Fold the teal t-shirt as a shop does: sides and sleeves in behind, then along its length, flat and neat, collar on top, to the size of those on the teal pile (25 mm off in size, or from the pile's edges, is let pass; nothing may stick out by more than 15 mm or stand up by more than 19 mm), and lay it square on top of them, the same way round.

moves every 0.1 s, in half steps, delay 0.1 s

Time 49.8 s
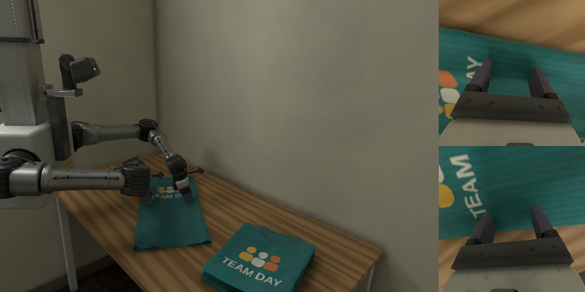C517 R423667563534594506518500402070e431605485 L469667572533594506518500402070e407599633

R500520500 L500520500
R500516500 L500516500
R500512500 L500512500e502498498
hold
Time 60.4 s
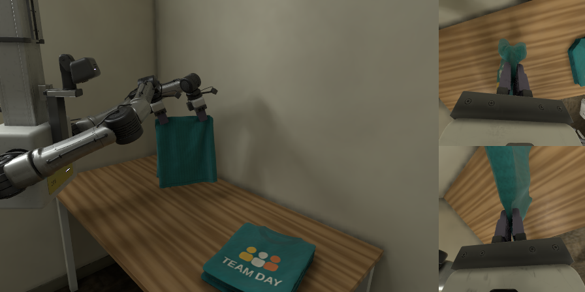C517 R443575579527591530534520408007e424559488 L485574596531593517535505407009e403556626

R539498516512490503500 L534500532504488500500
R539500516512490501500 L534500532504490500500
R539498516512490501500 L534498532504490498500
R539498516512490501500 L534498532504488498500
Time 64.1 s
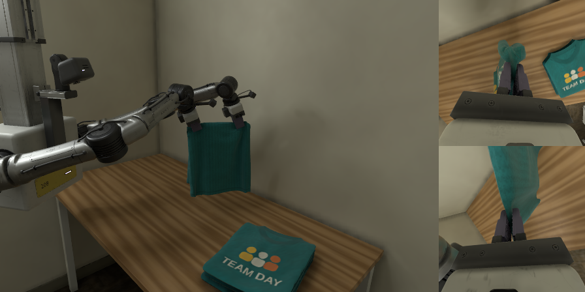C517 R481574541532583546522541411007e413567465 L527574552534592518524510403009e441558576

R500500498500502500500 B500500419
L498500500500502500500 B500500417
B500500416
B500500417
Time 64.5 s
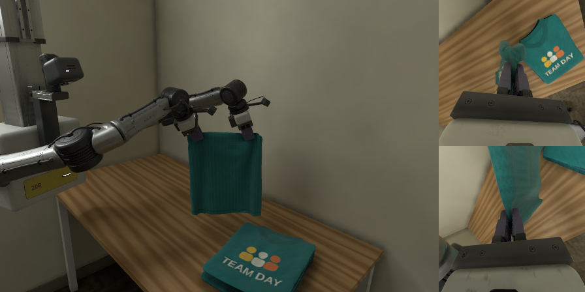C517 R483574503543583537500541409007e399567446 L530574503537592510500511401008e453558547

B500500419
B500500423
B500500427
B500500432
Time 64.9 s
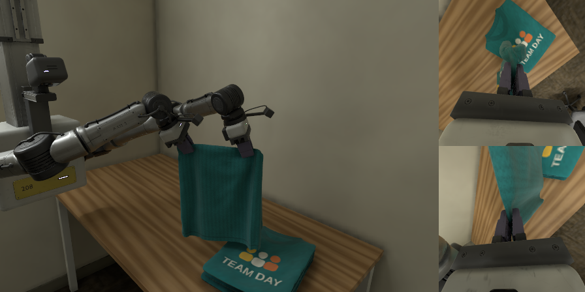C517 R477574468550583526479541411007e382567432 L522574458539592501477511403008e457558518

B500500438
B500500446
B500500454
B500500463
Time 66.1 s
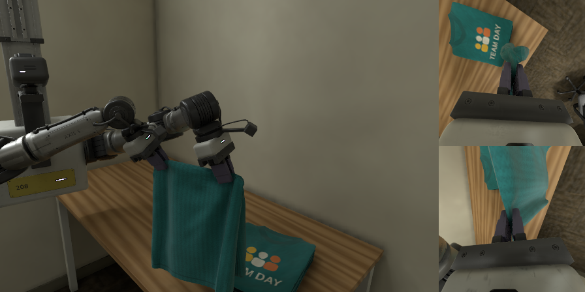C517 R468574441554583514460541418007e368567427 L510574421538592492456510411008e460558495

B493544500
B492551500
B491557500
B490561500
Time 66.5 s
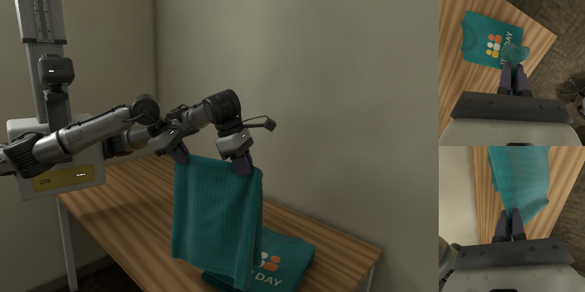C517 R483574456554583514460541418007e383567442 L525574435538592492456510411008e475558509

B489565500
B489569500
B489571500
B489571500
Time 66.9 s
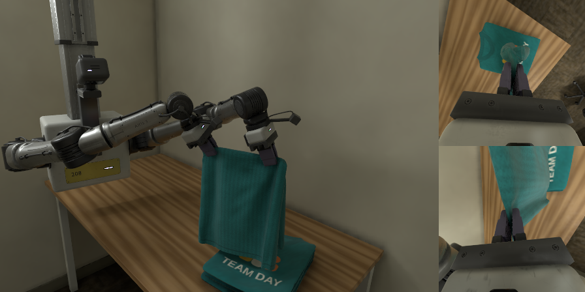C517 R507574479555583514460541418007e404567462 L549573458538592492456510411008e496558529

B489571500
B489570500
B489568500
B490564500
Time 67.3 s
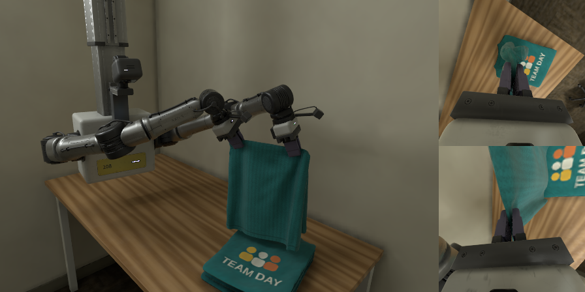C517 R526574497554583514460541418007e425567483 L568573477538592492456510411008e517558550

B490559500
B491554500
B493548500
B494541500
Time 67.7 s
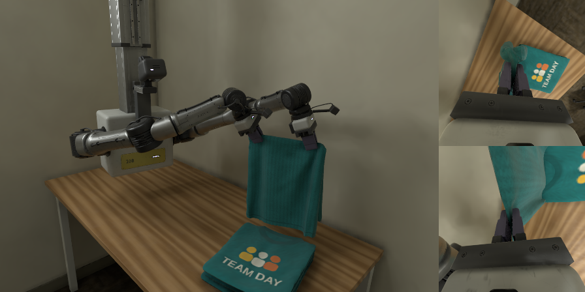C517 R544574515555583514460541418007e442567499 L586574495538592492456511411008e534558566

B494533500
B496525500
B498516500
B499507500
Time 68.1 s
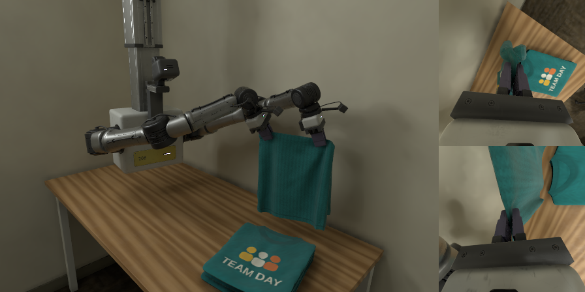C517 R551574522555583514460541418007e450567507 L593573501538592492456511411008e543558574

hold
hold
hold
hold
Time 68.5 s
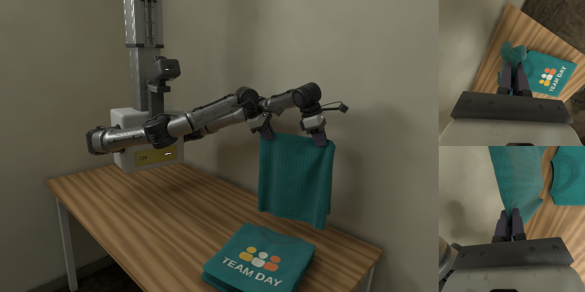C517 R551574521554583514460541418007e451567507 L593574501538592492456510411008e543558574

hold
hold
hold
hold
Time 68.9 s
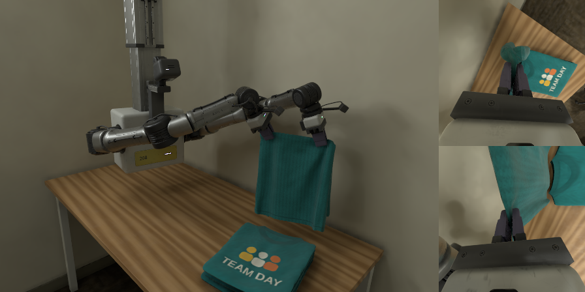C517 R551574522554583514460541418007e451567507 L593574501538592492456510411008e543558575

hold
hold
hold
hold
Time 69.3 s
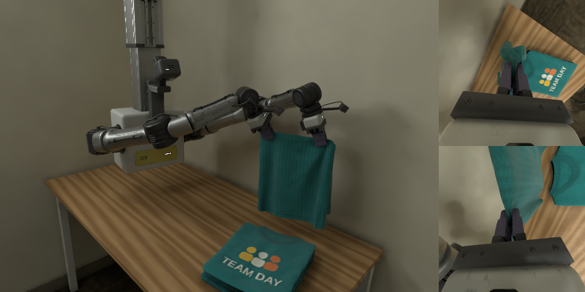C517 R551574522554583514460541418007e451567507 L593574501538592492456510411008e543558575

hold
hold
hold
hold
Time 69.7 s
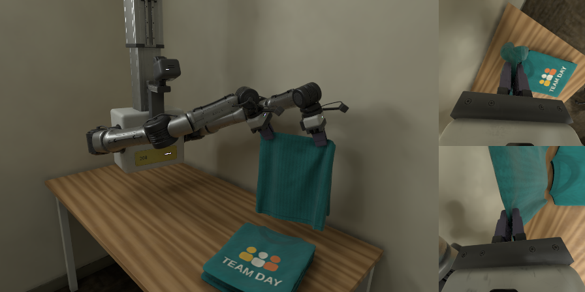C517 R551574522554583514460541418007e451567507 L593574501538592492456510411008e543558575

hold
hold
hold
hold
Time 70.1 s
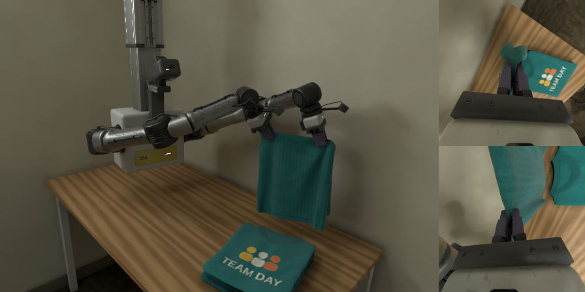C517 R551574522554583514460541418007e451567507 L593574501538592492456510411008e543558575

hold
hold
hold
hold
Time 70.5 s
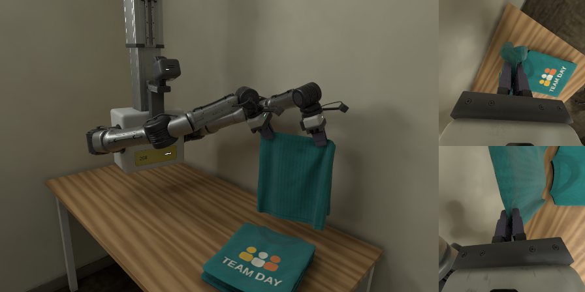C517 R551574522554583514460541418007e451567507 L593574501538592492456510411008e543558575

hold
hold
R502502502502502500500 L500502500
R504506506504502498500 L502506500502504498500
R505514510508504496500 L504514502504506498500
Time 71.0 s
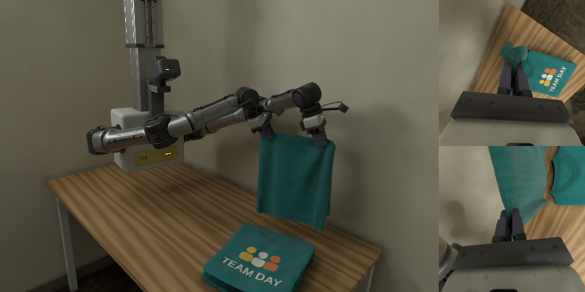C517 R551575522555582515459542419007e451568507 L593574501538592492455511411008e543558575

R507520514510506495500 L504522504508506496500
R511526517514508495500 L504528504510508495500
R513530519518508493500 L504532504510510495500
R509536514516508495500 L502536504510510497500
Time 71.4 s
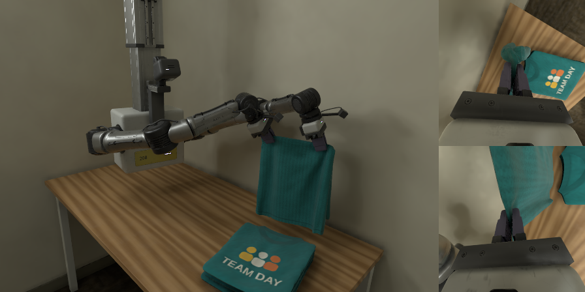C517 R553580526559578520458552426007e451573505 L594580502541591496451518415008e545560576

R506538508512506497500 L500538500508508498500
R500536500508502498500 L498538496506504500500
R496536492504498500500 L496538492504500502500
R491534486502498502500 L493534488502500504500
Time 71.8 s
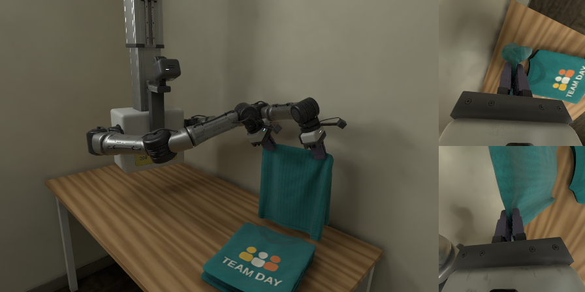C517 R554589526560576524457556429007e450580502 L593589501541591499449522417008e547564576

R489530481500498504500 L489528483
R485522475498500504500 L485522477498500502500
R483516473498500504500 L483518471496500500500
R482514469496500504500 L482514469496502500500
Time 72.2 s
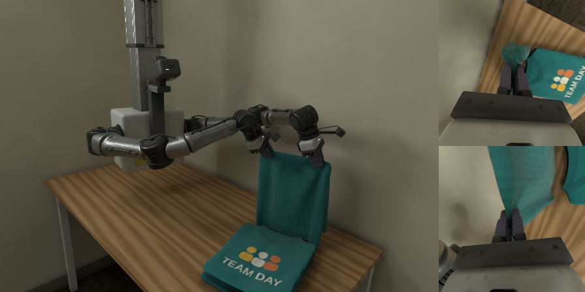C517 R551593522558578524456555429007e448583498 L591593497540592498449520416008e545567573

R482512467e481498477 L482510469496502502500
R482510469496502502500e479500477 L482510469494502500500
R480508467494502504500e479500479 L480510467494502498500
R482510469494502504500 L480510469494502498500
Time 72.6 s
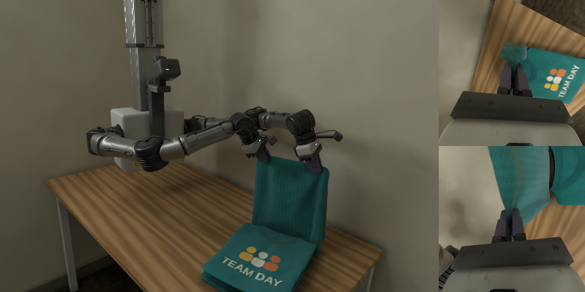C517 R546595514556580520455550426007e444584493 L586596489540591494448517416008e543568569

R482510469494502502500 L482508469494502498500
R485510475494502502500 L485508473
R487508479494500502500 L487506479496500498500
R493504488496500502500 L493504488
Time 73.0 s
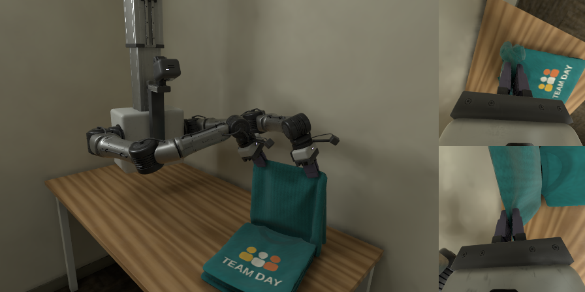C517 R543597509556581516454547424007e440584490 L583597484542590491449515416008e541570566

R494502492 L496504494
L498502496500502500500
L500500498
hold
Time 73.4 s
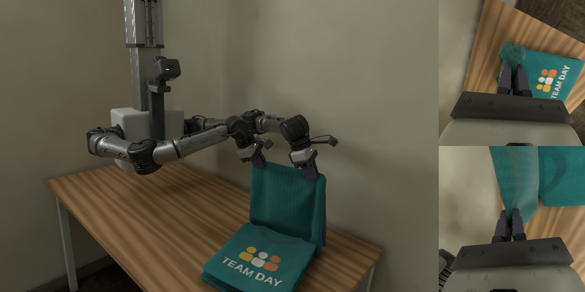C517 R543598508555582516454546424007e440584489 L583598483542590490448515416008e540570565

hold
hold
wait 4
R498502496 L498502496
R496504492498502500500 L494504492498500498500
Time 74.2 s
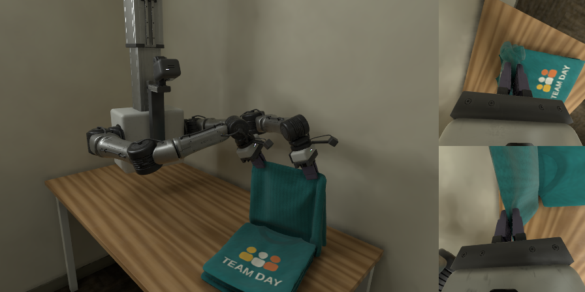C517 R543598508555582516454546424007e440584489 L583598483542590491448515416008e540570565

R491508484496502500500 L491508486496502496500e498496496
R487510479494502500500 L487510479496502496500
R483514473492502502500 L483512473494502496500
R483516471492502502500 L481514471494502496500
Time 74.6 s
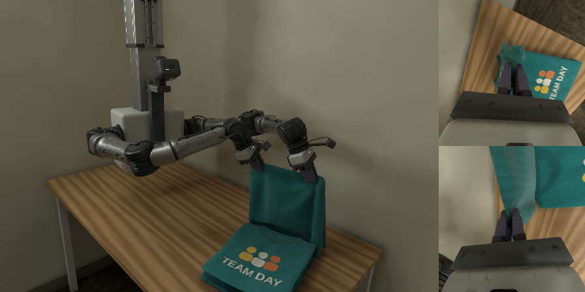C517 R540600504556582512453543423007e437585487 L580600479544589488448514416008e539570563

R483516471492502500500 L481516471494502494500
R483516471492502500500 L483516471494502494500
R483514473494504500500 L483514473494502496500
R485512475494504500500 L485512475494502496500
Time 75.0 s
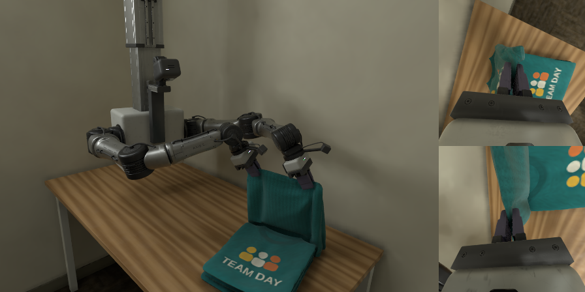C517 R537603498556583507452539422007e433587483 L577603473547587484448513416008e537572560

R489508481 L489508481496502496500
R493506490496500502500 L493506488
hold
L500502500498500500500
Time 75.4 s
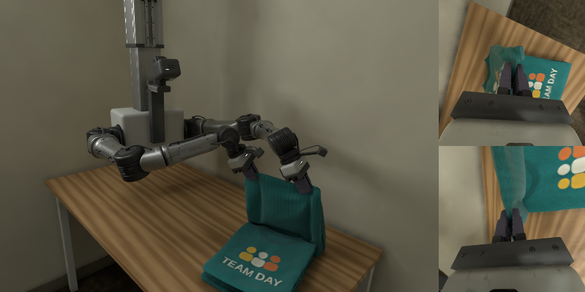C517 R535605495556583504451537421007e431588482 L575605471549585482448512416008e535573559

L502500500
hold
hold
hold
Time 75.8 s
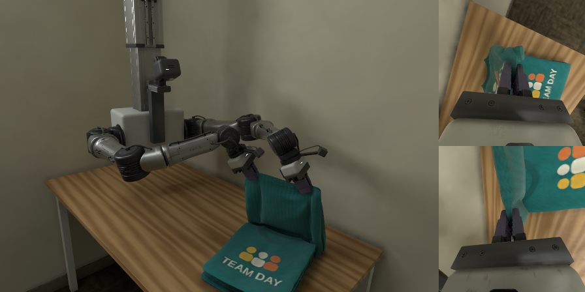C517 R535605495556583504451537421007e431588482 L575605471549585482448512415008e536573559

hold
R502500500 L502500502
R506500504 L506498508 B500500497
R511500511500498500500 L513498517500498500500 B500500493
R515500519500496500500e511492511 L521500523500496500500 B500500489
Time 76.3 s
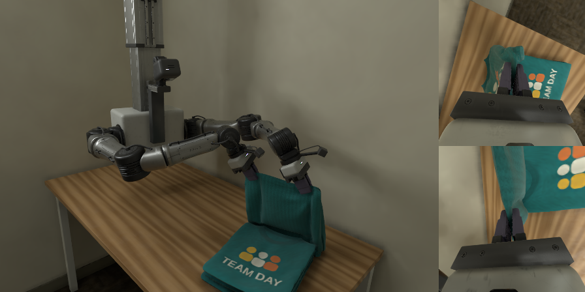C517 R535605495556583504451537421007e431588482 L575604471549585482448512415008e537573559

R521500525500494500500 L526500531500494500500 B500500486
R525498529500494500500 L530500538500494500500 B500500483
R528498531500492500500 L536500544500494500500 B500500480
R530500536500492500500 L538500548500492500500e532490542 B500500479
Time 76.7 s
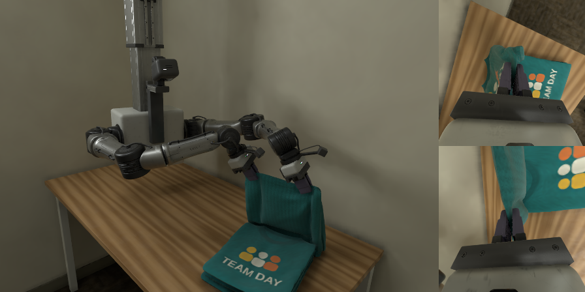C517 R535605496556583505452537421007e431587486 L575605471549585482448512415008e541573560

R530500536500492500500 L538498548500492500500 B500500478
R528500535498492500500 L538498548500492500500 B500500479
R526498533498492500500 L536500544500492500500 B500500480
R525500529500494500500 L530500540500494500500 B500500482
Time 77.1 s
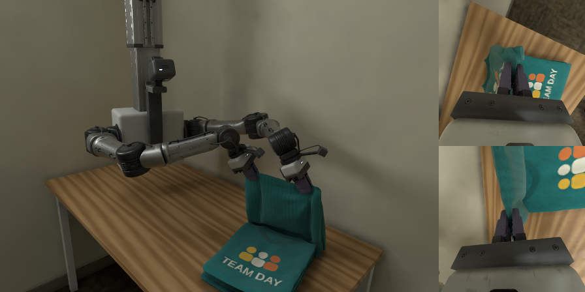C517 R535605496556583504452537421007e430586490 L575605471549585482448512415008e545572561

R521500523500496500500 L524500533500496500500 B500500484
R517500519500496500500 L521500525500496500500 B500500488
R511498513 L513500517 B500500492
R506498506 L508500508
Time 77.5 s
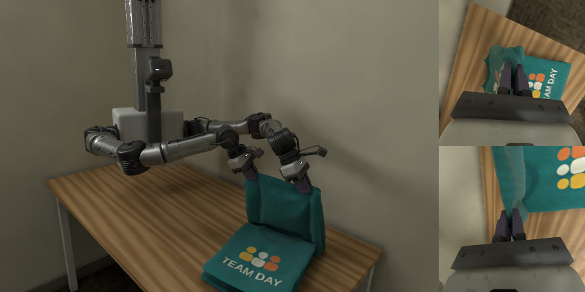C517 R535605495556583505451537421007e430586493 L575605471549585482448512415008e547572561

R504500502 L506498504500500500500 B500499499
R506500504 L508498504 B501496500
R510500509 L510500509 B502493500
R511500513 L511500511 B503491500
